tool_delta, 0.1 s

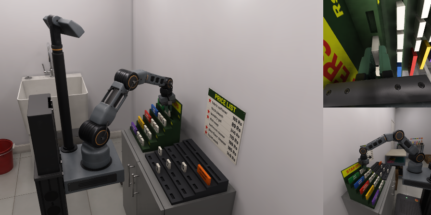R 73 750 1594, 14 99 6, -92 16 -35, 11. Base. Camera 978, 2 42 91, 100 -4 0

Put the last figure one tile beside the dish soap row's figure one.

R500500500500500500520 B500500500
